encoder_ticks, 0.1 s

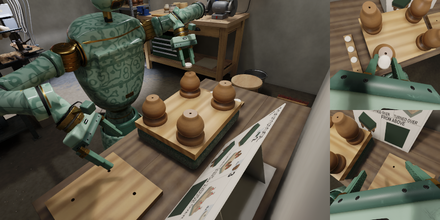R joints 89 76 -67 98 -100 76 -43, 575 -381 178, 47 40 -79, 65 -76 0, 110. L joints 125 54 -94 135 -120 85 29, 462 145 222, 46 -26 -85, -50 -87 -1, 36. Torso joints 230. Base. Camera 952 -550 568, -56 59 -58, 75 65 -7
3061,2911,1288,3158,907,2912,1560,110,3474,2664,983,3579,678,3017,2381,36,230,0,0,2048

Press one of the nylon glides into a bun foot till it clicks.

3061,2911,1288,3158,907,2912,1560,110,3460,2630,979,3541,666,3007,2382,26,230,0,0,2048
